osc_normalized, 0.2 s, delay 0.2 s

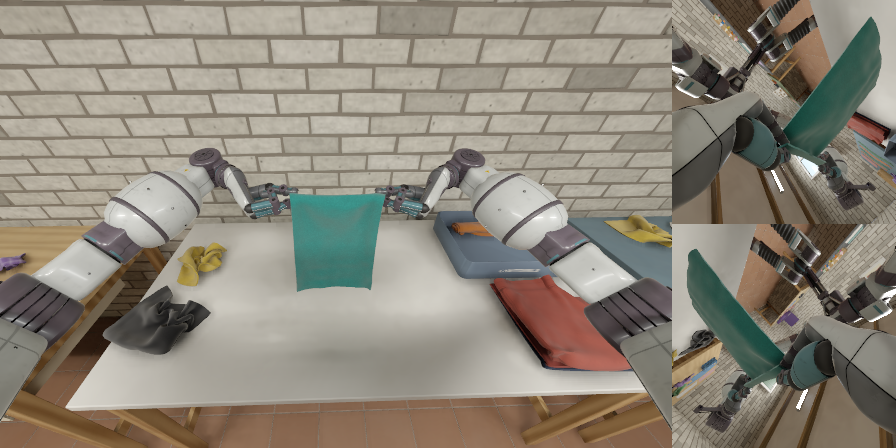R 694 -118 1186, 6 99 9, -96 8 -26, 0, tips 20 48 154, 25 68 156, 9 55 81. L 692 112 1186, 5 -100 9, 96 7 26, 0, tips 18 -47 153, 25 -68 154, 9 -56 81. Base. Head 0 38. Camera 177 0 1501, 79 0 -62, 0 -100 0

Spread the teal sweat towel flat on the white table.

[-0.001, -0.003, -0.009, 0.040, 0.301, -0.044, 1.00, 0.000, 0.000, 0.000, 0.000, 0.000, 0.000, 0.000, 0.000, 0.000, -0.005, -0.001, -0.005, -0.025, 0.288, 0.049, 1.00, 0.000, 0.000, 0.000, 0.000, 0.000, 0.000, 0.000, 0.000, 0.000, 0.000, 0.000, 0.000, 0.000, 0.000]
